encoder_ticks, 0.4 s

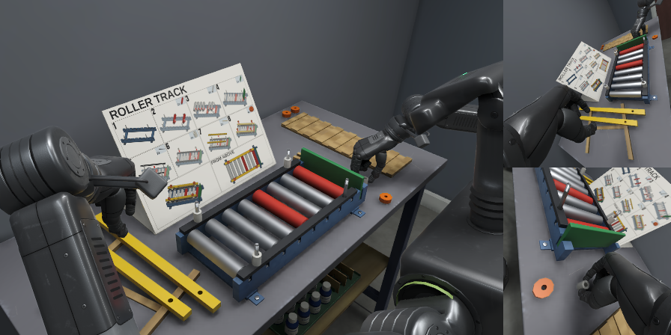R joints 105 86 -86 125 98 -58 -7, 424 -289 23, 0 0 -100, 71 71 0, 6, tips 15 31 124, 16 61 125, 6 43 75, -10 40 66, -21 40 60. L joints 145 76 -90 85 125 -91 -28, 449 391 282, 11 -13 -99, -63 76 -17, 12, tips 15 -27 124, 15 -66 125, 7 -43 74, -10 -40 66, -21 -39 59. Torso joints 145. Base. Camera 1 607 693, 57 -60 -56, -72 -70 2
3241,3030,1068,3475,3159,1389,1972,6,15,31,124,16,61,125,6,43,75,-10,40,66,-21,40,60,3698,2910,1020,3020,3468,1014,1734,12,15,-27,124,15,-66,125,7,-43,74,-10,-40,66,-21,-39,59,145,0,0,2048

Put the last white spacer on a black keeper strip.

3243,3028,1071,3472,3162,1385,1972,0,16,40,121,18,51,122,6,43,72,-10,40,63,-21,40,57,3698,2910,1020,3020,3468,1014,1734,12,15,-28,124,15,-66,125,7,-43,74,-10,-40,66,-21,-39,59,145,0,0,2048
